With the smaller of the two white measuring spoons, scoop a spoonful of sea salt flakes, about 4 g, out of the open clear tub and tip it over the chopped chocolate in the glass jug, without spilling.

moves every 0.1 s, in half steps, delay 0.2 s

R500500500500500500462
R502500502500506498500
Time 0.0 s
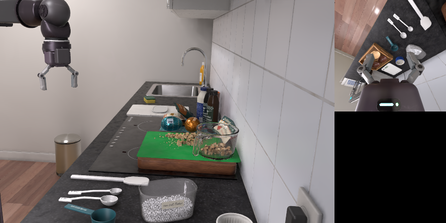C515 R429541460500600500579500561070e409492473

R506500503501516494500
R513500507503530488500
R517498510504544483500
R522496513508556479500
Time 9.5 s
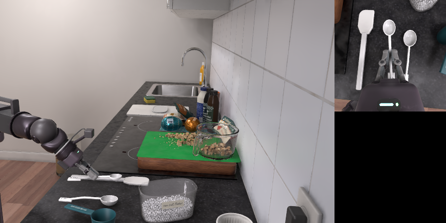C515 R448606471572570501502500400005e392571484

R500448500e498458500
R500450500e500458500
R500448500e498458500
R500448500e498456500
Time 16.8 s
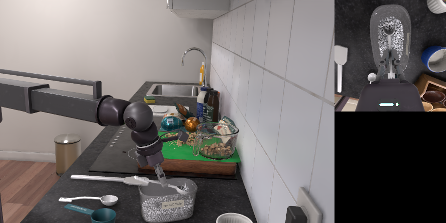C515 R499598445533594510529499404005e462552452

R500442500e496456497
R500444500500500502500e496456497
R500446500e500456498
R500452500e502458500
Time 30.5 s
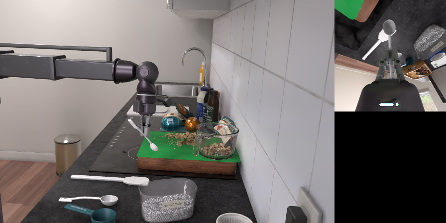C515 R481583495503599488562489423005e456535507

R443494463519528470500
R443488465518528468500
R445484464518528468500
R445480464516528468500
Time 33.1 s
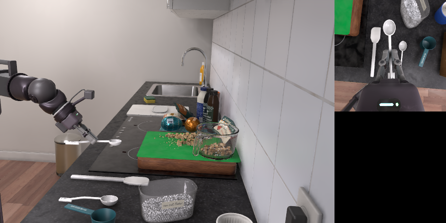C515 R448583471569572501502500400005e393549484

R500550500e500544500
R500550500e500544500
R500552500e500542500
R500550500e500542500
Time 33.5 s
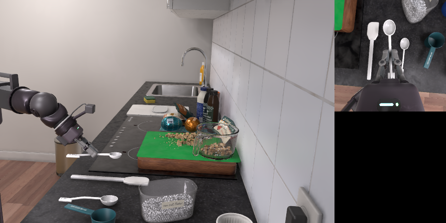C515 R448593471569572501502500400005e393559484

R500550500e500544500
R500550500e500544500
R500550500e500544500
R500552500e500542500
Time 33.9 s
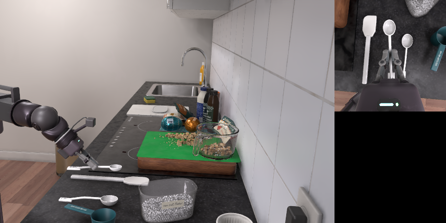C515 R448603471569572501502500400005e393569484

R500550500e500544500
R500550500e500542500
R498546498e498542500
R500540498e494544501
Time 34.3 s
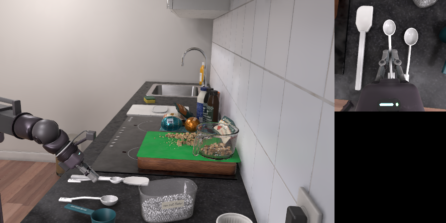C515 R448613471569572501502500400005e393579484

R500528500e496532500
Re498514500
hold
hold
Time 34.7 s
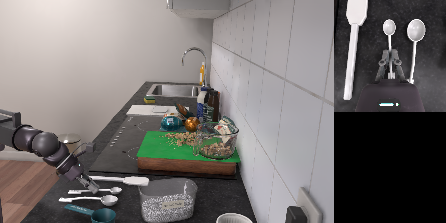C515 R448620471571571501502500400005e393586484

R500500500
hold
hold
R500500500500500500519
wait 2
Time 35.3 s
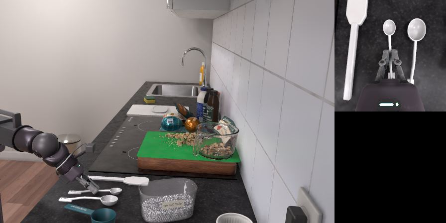C515 R448620471571571501502500400005e393585484

hold
hold
hold
hold
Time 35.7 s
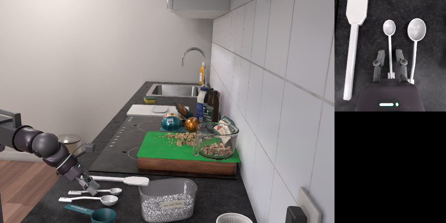C515 R448620471571571501502500400025e393585484

hold
hold
R500490500e500492500
R500474500e500474500
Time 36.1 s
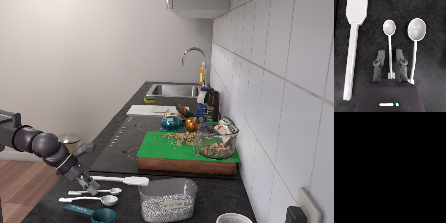C515 R448620471571571501502500400025e393585484

R500458500e498462500
R500448500e498456500
R500448500e496456500
R500454500e500456500
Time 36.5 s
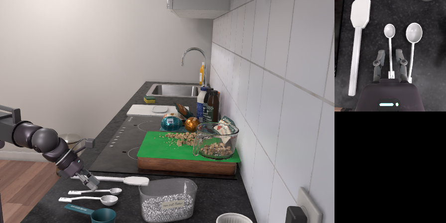C515 R448614471571571501502500400025e392578484

R500466500e502464500
R500484500e502482500
hold
hold
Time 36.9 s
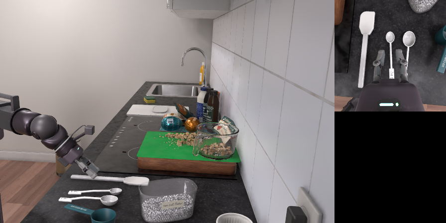C515 R448605471571571501502500400025e393570484

hold
hold
hold
hold
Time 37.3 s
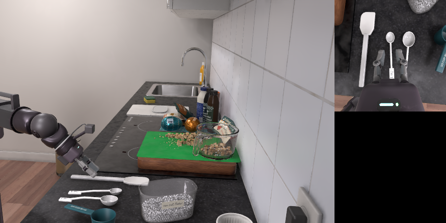C515 R448605471571571501502500400025e393571484

hold
hold
hold
hold
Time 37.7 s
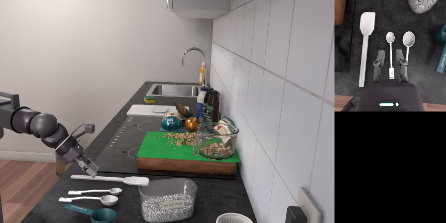C515 R448605471571571501502500400025e393571484

hold
hold
hold
hold
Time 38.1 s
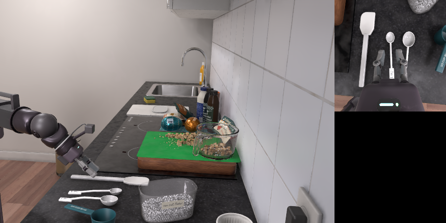C515 R448605471571571501502500400025e393571484

hold
hold
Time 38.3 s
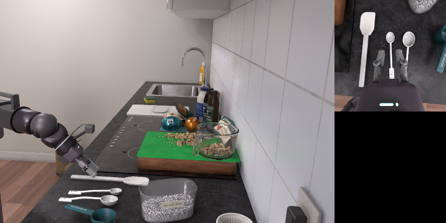C515 R448605471571571501502500400025e393571484

hold
hold
hold
hold
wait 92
done
